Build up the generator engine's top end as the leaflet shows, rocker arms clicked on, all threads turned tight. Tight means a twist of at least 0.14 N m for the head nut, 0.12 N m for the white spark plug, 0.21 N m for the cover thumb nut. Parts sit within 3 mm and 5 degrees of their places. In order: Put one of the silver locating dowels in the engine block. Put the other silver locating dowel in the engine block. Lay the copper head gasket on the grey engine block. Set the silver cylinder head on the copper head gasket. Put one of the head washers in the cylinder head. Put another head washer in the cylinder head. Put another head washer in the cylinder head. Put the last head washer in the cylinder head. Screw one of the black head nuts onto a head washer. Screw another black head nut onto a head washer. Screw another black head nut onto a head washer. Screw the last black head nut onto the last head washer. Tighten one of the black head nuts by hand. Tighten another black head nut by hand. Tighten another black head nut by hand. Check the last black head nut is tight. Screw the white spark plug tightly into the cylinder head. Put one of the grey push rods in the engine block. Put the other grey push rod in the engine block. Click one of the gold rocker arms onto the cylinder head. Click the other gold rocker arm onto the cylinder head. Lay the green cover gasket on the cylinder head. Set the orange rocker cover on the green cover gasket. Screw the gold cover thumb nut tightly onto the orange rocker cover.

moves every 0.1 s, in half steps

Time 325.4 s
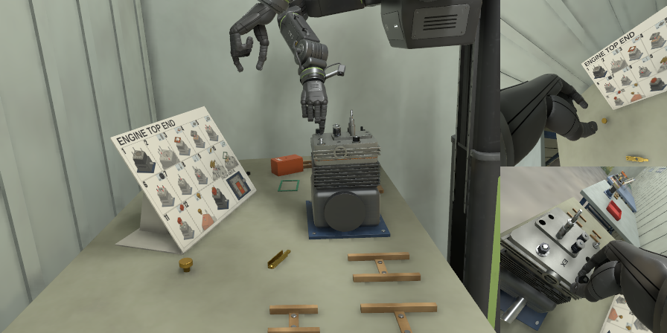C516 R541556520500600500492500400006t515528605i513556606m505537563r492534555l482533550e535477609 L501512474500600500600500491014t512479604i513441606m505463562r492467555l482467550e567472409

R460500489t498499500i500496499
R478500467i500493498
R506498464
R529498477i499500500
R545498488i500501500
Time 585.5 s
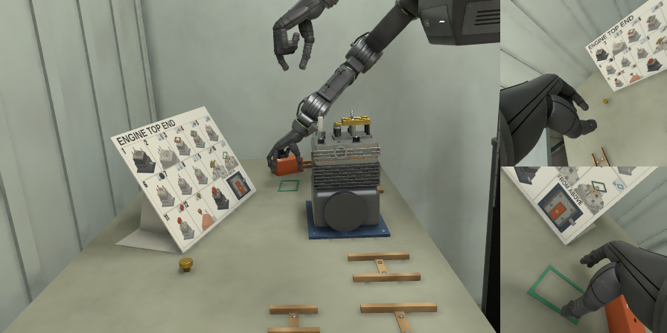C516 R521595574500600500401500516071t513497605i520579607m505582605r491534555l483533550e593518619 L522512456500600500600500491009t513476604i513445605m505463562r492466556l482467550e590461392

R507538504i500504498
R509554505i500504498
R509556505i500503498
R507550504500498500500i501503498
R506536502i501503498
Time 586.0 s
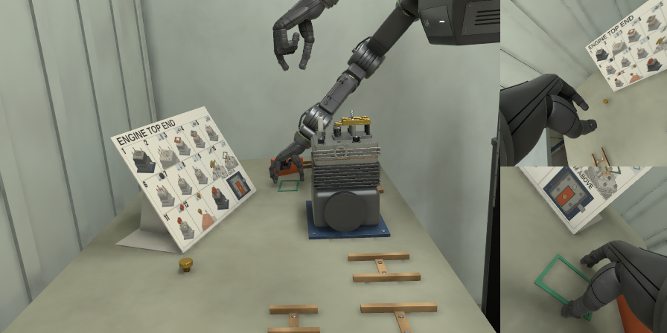C516 R522605574500600500401500516071t513497605i519579607m505582605r491534555l483533550e594522615 L522512456500600500600500491009t513476604i513445605m505463562r492466556l482467550e590461392

Ri501504498
R504508501500500500500i500504498
Ri500504498
Ri500504498
Ri500503498
Ri500503498
Ri500503498
R502502501i501504498
Ri501504498
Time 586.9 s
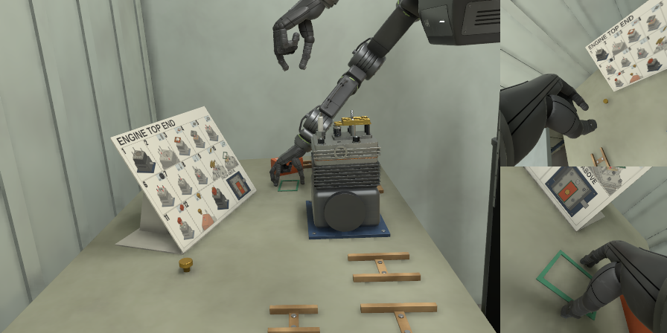C516 R523607575500600500401500516071t513497605i519579607m505582605r491534555l483533550e594524614 L522512456500600500600500491009t513476604i513445605m505463562r492466556l482467550e590461392

Ri501504498
Ri500504498
R500502500i500503498
Ri500503498
Ri500505498
Ri501505497
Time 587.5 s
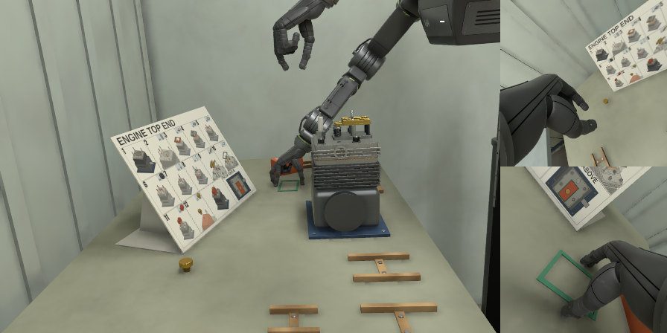C516 R523608575500600500401500516071t513497605i520579607m505582605r491534555l483533550e594524614 L522512456500600500600500491009t513476604i513445605m505463562r492466556l482467550e590461392

Ri501506496
R502500501i501503496
Ri500500499
Ri500498501
Rt500505500i499488502m500495500
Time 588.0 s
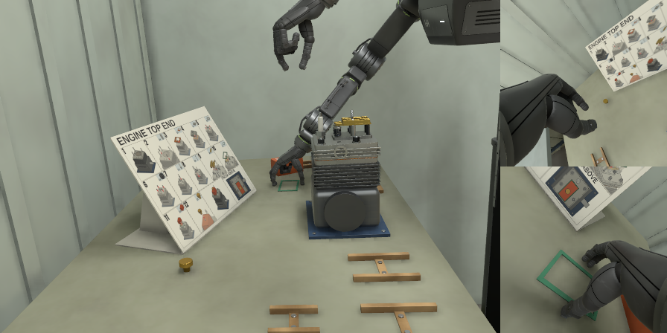C516 R523608575500600500401500516073t513497605i520583604m505582605r491534555l483533550e594524614 L522512456500600500600500491009t513476604i513445605m505463562r492466556l482467550e590461392

Ri500490501
Rm500495501
Rt500504500i500494500m500495500
Rt500504500i500494500m500495500
Rt500504500i500494500m500495500
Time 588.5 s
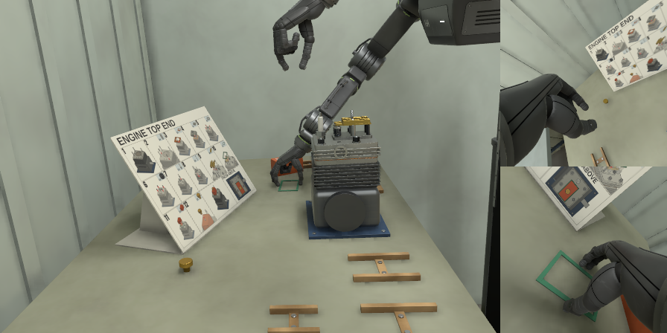C516 R522608575500600500401500516057t513504605i520570605m505576605r491534555l483533550e594524614 L522512456500600500600500491009t513476604i513445605m505463562r492466556l482467550e590461392

Rt500499500i500499500m500495500
R502502501t500499500m500495500
Ri500501500m500495500
Rm500495500
Rm500495500
Ri500499500m500500501
R504504501t500507500i499497500m500499500l500500499
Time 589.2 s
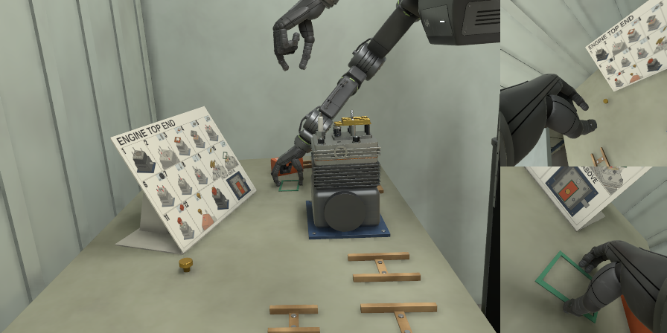C516 R522608575500600500401500516054t513503604i520570605m505569605r491534555l483533550e594524614 L522512456500600500600500491009t513476604i513445605m505463562r492466556l482467550e590461392

Rt500509500i499495500m500498500r500500498l500500498
Rt500509500m500497500
R502502501t500508500i500495500m500495500r500500498l500500498
Rt501508500r500500498
R502504501t501508500i500495500m500495500r500500498l500501498
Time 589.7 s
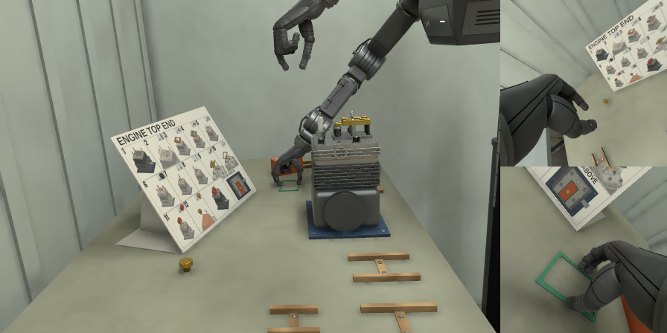C516 R522608575500600500401500516045t512508604i520565605m505567605r491534552l482533547e594524614 L522512456500600500600500491009t513476604i513445605m505463562r492466556l482467550e590461392

Rt501509499i500494499m500494499r500500498
Rt501510499m500494499r500500498l501501498
Rt501512499i500494499m500493499r500500498
R502498501
Rt501514499i499493500m500492499r500501498l500500498
R504496501
R504490501
